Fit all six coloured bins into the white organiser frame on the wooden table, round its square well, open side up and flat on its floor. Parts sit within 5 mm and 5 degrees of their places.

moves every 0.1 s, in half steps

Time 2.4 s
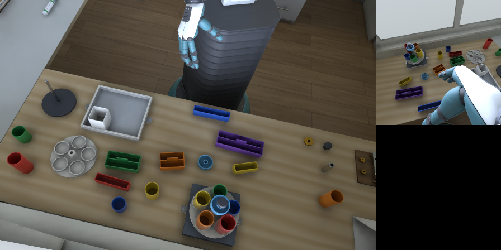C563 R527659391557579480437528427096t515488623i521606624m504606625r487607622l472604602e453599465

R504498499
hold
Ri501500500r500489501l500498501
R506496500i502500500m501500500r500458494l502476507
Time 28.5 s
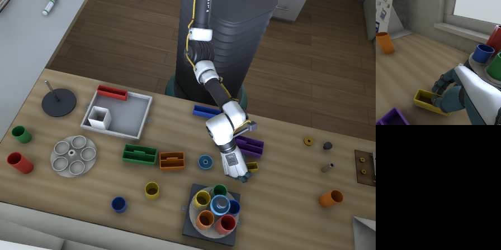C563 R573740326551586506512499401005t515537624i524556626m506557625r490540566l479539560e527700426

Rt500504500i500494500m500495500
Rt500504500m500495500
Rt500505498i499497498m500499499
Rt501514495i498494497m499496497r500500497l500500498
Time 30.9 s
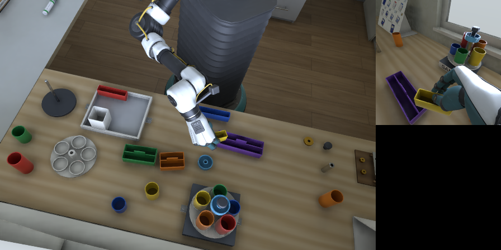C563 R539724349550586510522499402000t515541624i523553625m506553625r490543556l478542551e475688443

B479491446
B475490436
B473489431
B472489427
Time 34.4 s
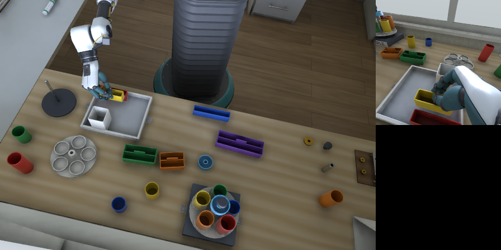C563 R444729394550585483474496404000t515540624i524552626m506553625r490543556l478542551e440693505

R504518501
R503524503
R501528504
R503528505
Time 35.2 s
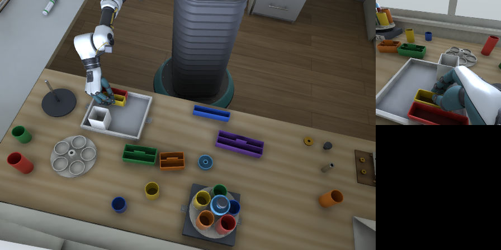C563 R444739394550585483473497404000t515540624i524552626m506553625r490543556l478542551e444697505

hold
R501498502
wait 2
Rt501510497i499494498m500495498
Rt499500500i500499500m500499500
R502498501t500498500i500502500m500502500
Rt500496500i500506501m500504500
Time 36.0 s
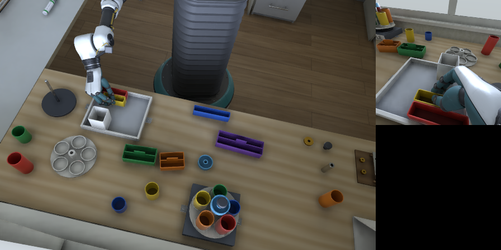C563 R444740394550585483473497404002t515538624i524554626m506555625r490543556l478542551e444697505

Rt500494500i501510501m500507500r500499502l500499501
Rt500494500i500507499m500505500r500496504l501498505
Ri499502499r500499505l500499503
Rt500496500i499500499r500499503l501498505
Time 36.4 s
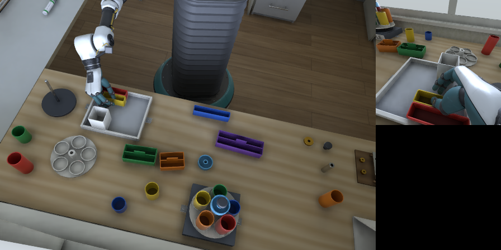C563 R444740394550585483473497404013t515533624i524561626m506561625r490541560l478541554e444697505

Rr500501504l500500503
R502496501
R501496498r500501503l500500502
R501496498r500500502
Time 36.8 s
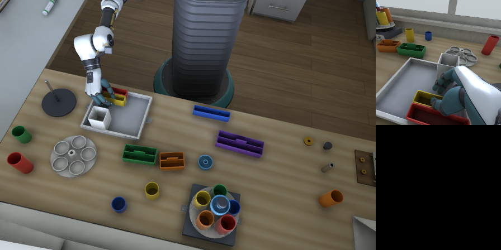C563 R444740394550585483473497404015t515531624i523561625m506561625r490542564l478540558e444697505

R501490498
R502480501r500499501l501500501
R504458499t500501500r500499501
R511434497502502501500t500502500l501499501
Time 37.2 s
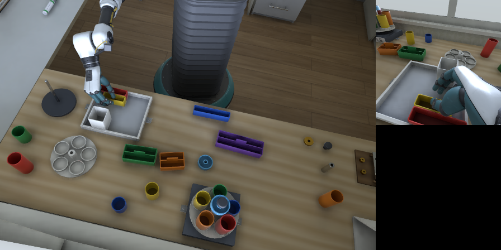C563 R444734393550585483473497404015t515531624i523561625m506561625r490540565l479540559e443696505

R524420486502508501500t500500501i500502500m500502500
R541424471501516502500t500499500
R546446467501518502500
R541472470501514502500
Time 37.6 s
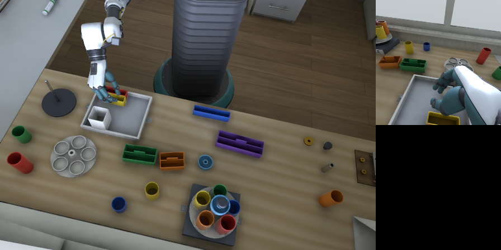C563 R452721387547586479463498407017t515531624i523563625m506563625r490540566l479539560e447697500

R528490481500508500500
R512496493500504500500
hold
hold
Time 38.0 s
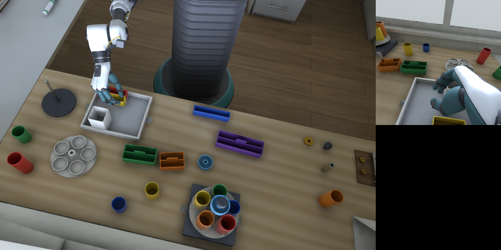C563 R454721385546586478460498408017t515531624i523563625m506563625r490540566l479539560e451700497

hold
B501501503
B502504513
B505508528
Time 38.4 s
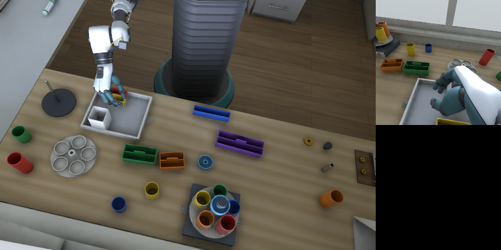C563 R459721383547586479463498407017t515531624i523563625m506563625r490540566l479539560e453700495

B507513543
B509516554
B510519564
B511521570
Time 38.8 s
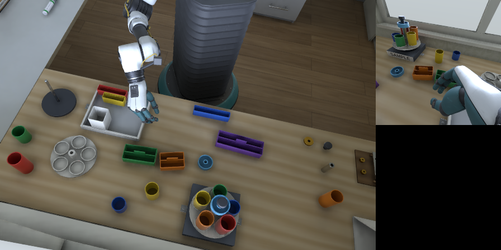C563 R494721367550586488479498402017t515531624i523563625m506563625r490540566l479539560e467700478

B511522572
B511522573
B510520569
B510518563
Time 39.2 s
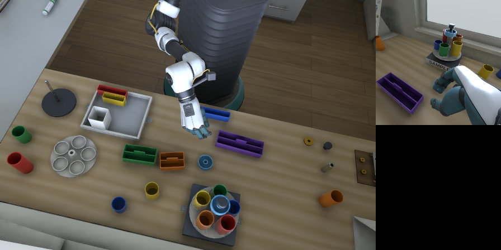C563 R540721356551586499501498400017t515531624i523563625m506563625r490540566l479539560e490700459

B509516554
B507512542
B504508527
B502504512
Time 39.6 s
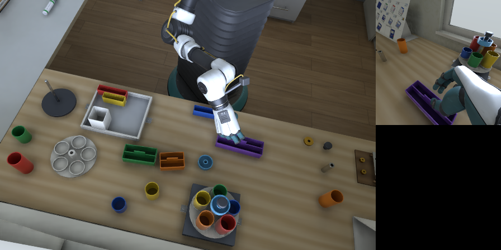C563 R565721355551586504512498401017t515531624i523563625m506563625r490540566l479539560e505700450

hold
hold
hold
hold
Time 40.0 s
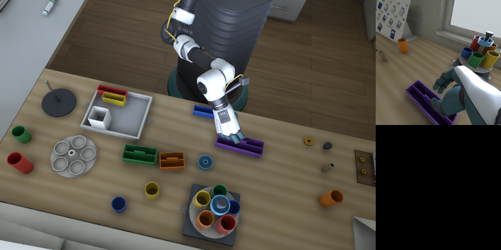C563 R564721355551586504512498401017t515531624i523563625m506563625r490540566l479539560e506700450

R506496502499504504500
R508496502499508510500
R512496503499512518500
R516496502500518525500
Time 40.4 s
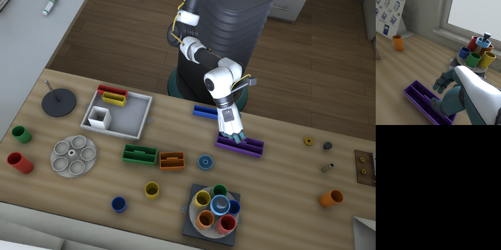C563 R565721355543590501505498400017t515531624i523563625m506563625r490540566l479539560e512702450

R518498501501522527500
R518498501502524530500
R518498501502524530500
R518500501504522530500
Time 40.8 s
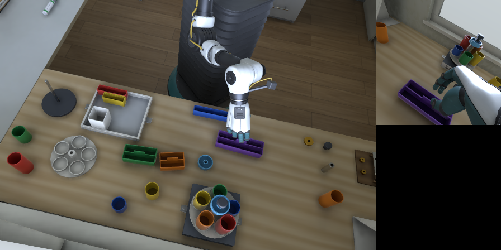C563 R568722354523597496488499401017t515531624i523563625m506563625r490540566l479539560e531706450

R518502501507522529500
R519500499507522529500
R516502500505520526500
R514502502505516520500
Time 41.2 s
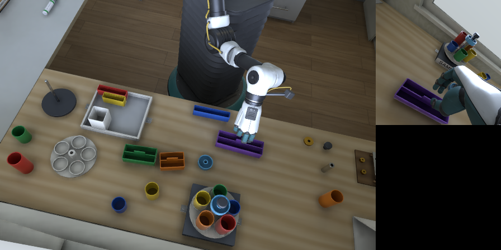C563 R571723354503600499473500404017t515531624i523563625m506563625r490540566l479539560e548703449

R508508502503510511500
R502512501
R499510502499500502500
hold
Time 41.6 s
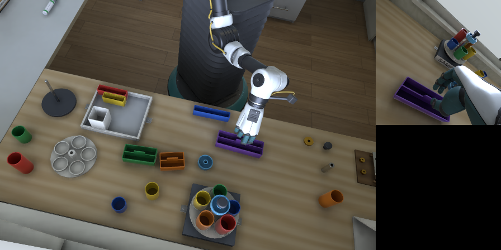C563 R572725354500600500470500404017t515531624i523563625m506563625r490540566l479539560e552702449

hold
hold
R499508502
R499522502
R497530503
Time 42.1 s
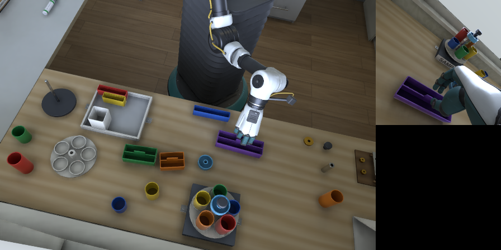C563 R572728353500600500470500404017t515531624i523563625m506563625r490540566l479539560e552703449

R499530504
R499524502
R501518502t500505500i500495500m500495500
R501510502
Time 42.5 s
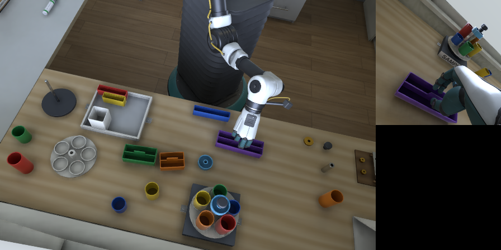C563 R571734353500600500470500404015t515532624i523562626m506562625r490540566l479539560e551704451

R501506502i500494500m500495500
Rt500504500i500494500m500495500
Rt500504500i500494500m500495500
Rt500504500i500494500m500495500
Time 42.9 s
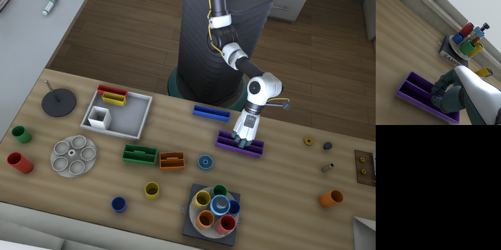C563 R572735353500600500471500404002t515537624i524554626m506555625r490540566l479539560e551704451

Rt500504500m500496500
R499494504t500505498i499497498m500498498
R499484504t501513495i498494497m500495497r500500498l500500498
R496472509500498500500t502521491i498491495m499491494r500500497
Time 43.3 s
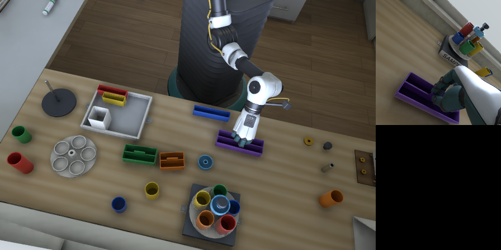C563 R571734354500600500470500404000t515539624i523552626m506553625r490540565l479539559e551704451

R481458526499490498500i498490496r500500497l501500497
R464452550499484498500i497489496m499490495r500500497
R450450570501476498500r500500497l501501497
R444456578501472498500r500500497
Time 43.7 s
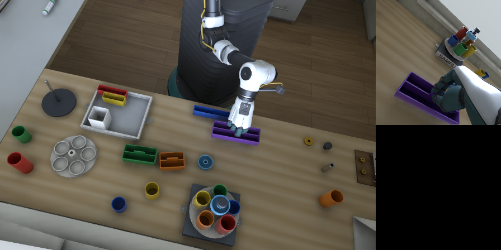C563 R565726363501600499481500402000t515540624i523552626m506553625r490540561l479539556e541709455

R439462583501470496500r500500497l500500498
R441468584501470496500r500501497l500500498
R447474575501474498500
R454478564501476498500
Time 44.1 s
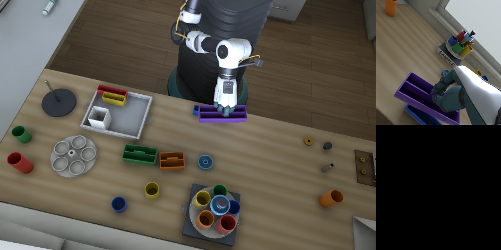C563 R552720379503600499502499400000t515540624i523552626m507553625r491541558l479540553e511710463

R463482554501480498500t503520492r499501498l500501499
R472486544502484499500
R484490531502490499500
R494494515502494499500r500502499l500501499
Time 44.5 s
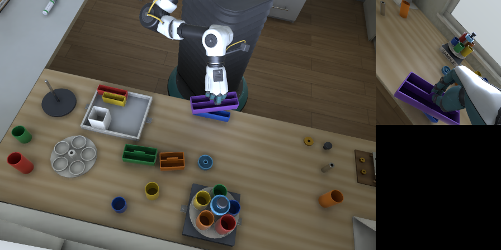C563 R545717388504600500514500401000t515540624i523552626m507553625r490541556l478541552e483694464

hold
R504498501
hold
B501499498
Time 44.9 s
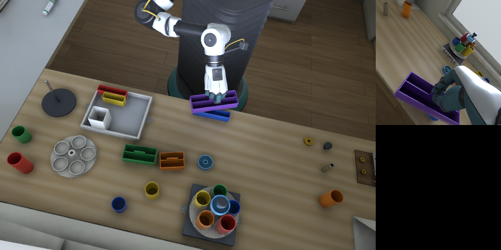C563 R545717389504600501515500401000t515540624i523552626m507553625r490543556l478541551e480692464

B503496489
B507491475
R501498498 B511486461
B515482448
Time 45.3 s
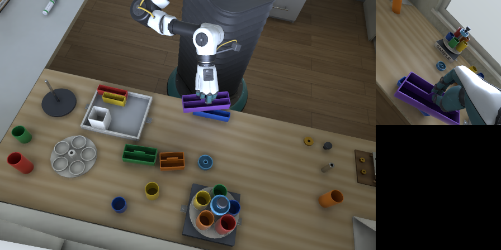C563 R534717387504600501508500400000t515540624i523552626m507553625r490543556l478541551e474691466

B518478438
B520475431
B520474428
B520474428
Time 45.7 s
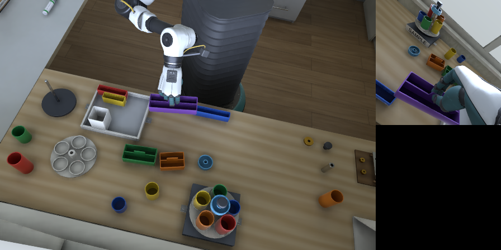C563 R502717384504600500488501401000t515540624i523552626m507553625r490543556l478541551e459691474

B519475430
B517477436
B515480444
B512485456
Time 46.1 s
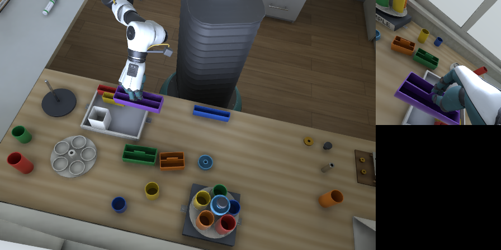C563 R470717388505600499469500405000t515540624i523552626m507553625r490543556l478541551e446691484

B509490469
B505495485
hold
hold
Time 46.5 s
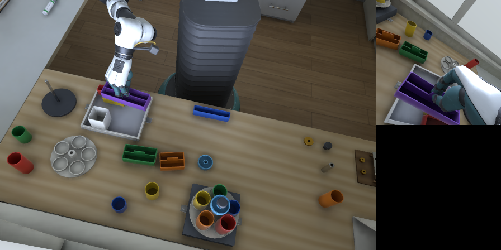C563 R461717390504600499463500407000t515540624i523552626m507553625r490543556l478541551e443692487

hold
hold
hold
hold
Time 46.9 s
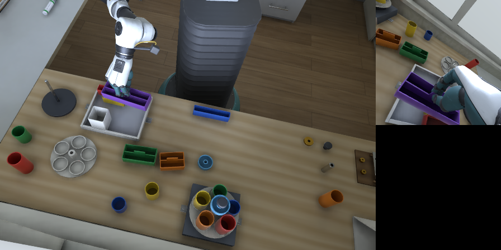C563 R462717390504600499464500407000t515540624i523552626m507553625r490543556l478541551e443691487

hold
hold
R521496499
R539498500500498500500
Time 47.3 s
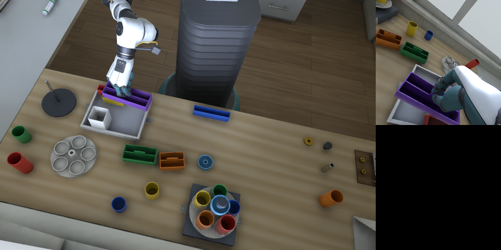C563 R464717390505600499464500407000t515540624i523552626m507553625r490543556l478541551e445694487

R560498499498496501500
R570498500
R581498501498496501500
R585498498498494501500
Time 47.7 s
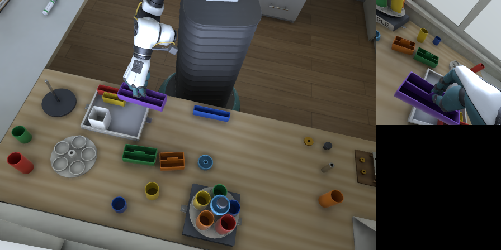C563 R479717390504600497466498406000t515540624i523552626m507553625r490543556l478541551e475714480

R582500497498492501500
R549502496496490499500
R508502494496490501500
R462502494496492501500
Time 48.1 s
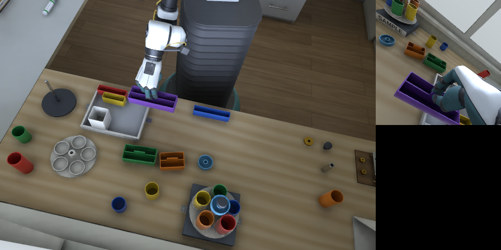C563 R486718389503600494473495404000t515540624i523552626m507553625r490543556l478541551e493719478

R436502493496494499500
R425500495496494499500
R429498496
R431498494498496501500
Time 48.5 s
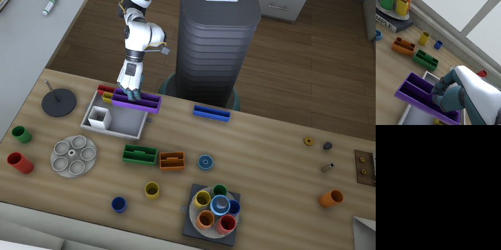C563 R469719387504600493476494403000t515540624i523552626m507553625r490543556l478541551e459706486

R438498494498496501500
R445498496
R447498496498498499500
R460502496
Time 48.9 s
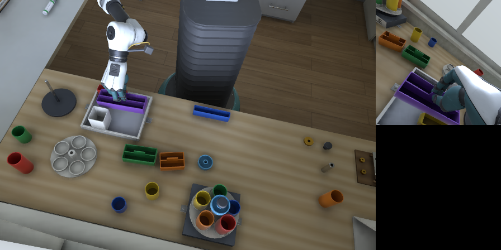C563 R457720386504600492478493403000t515540624i523552626m507553625r490543556l478541551e434678490

R480508497
R494512498
hold
hold
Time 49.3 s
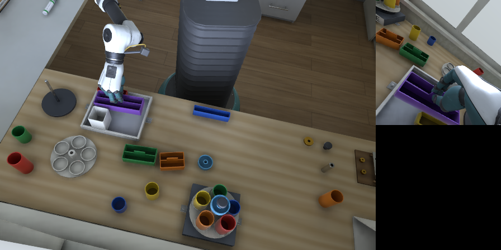C563 R455722386504600491478492403000t515540624i523552626m507553625r490543556l478541551e432674491

hold
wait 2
R502498499
hold
hold
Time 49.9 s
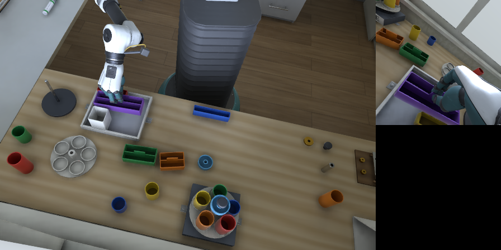C563 R455722386504600491478492403000t515540624i523552626m507553625r490543556l478541551e432675491

hold
R502500494
R501502488498498501500
R503502488
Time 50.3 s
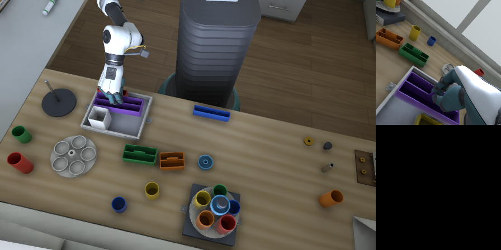C563 R455723384504599490479491403000t515540624i523552626m507553625r490543556l478541551e435680491

R502500494498500501500
R502504499
R502508501
R502514499
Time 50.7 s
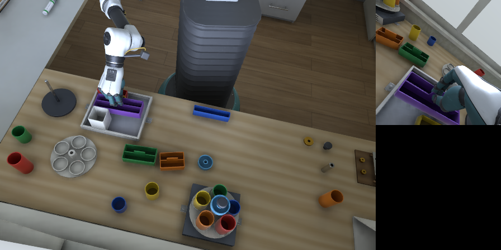C563 R455724384503599490479491403000t515540624i523552626m507553625r490543556l478541551e437684491

R502518499499500502500
R504518499500502506500
R508514500501504511500
R510514501502502509500
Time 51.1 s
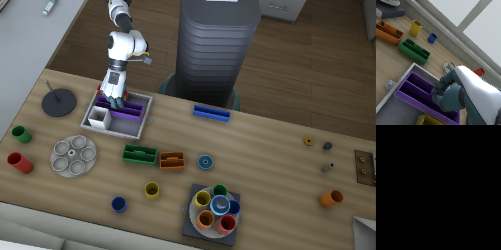C563 R456729384498600490478490403000t515540624i523552626m507552625r490543556l478541551e445694491

R506518500
R504518499
R506518500
R506514500
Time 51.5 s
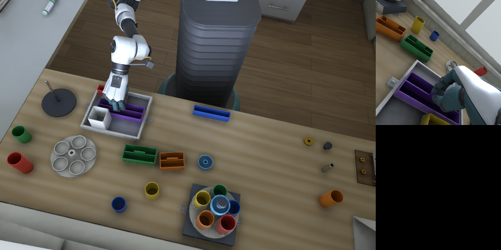C563 R456733384498600491478490403000t515540624i523552626m507553625r490543556l478541551e451700491

R504508499
R504504501
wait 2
R502500501t501510497i500495498m499495498
Rt500499500i500499500m500499500
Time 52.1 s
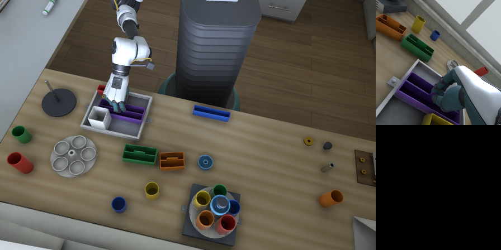C563 R457734383497600490478490403000t515539624i523552626m506553625r490543556l478541551e453702491

Rt500498500i500502500m500502500
Rt500496500i499505501m500504500
Rt500494500i500511501m500508500r500499502l500499501
Ri500508499r500497503l500499504
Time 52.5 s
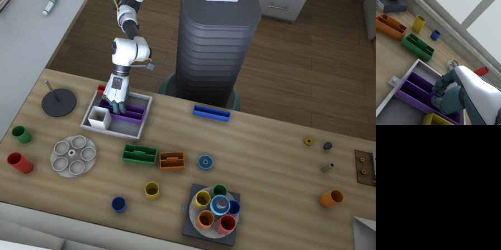C563 R457735383498600491478490403011t515534624i523560627m506559625r490542557l478541552e453702491

Rt500498500i501503499m500504500r500499505l500499503
Rr500499503l501499505
R502488501r500500502l501499504
R502476501r500500502l501499504
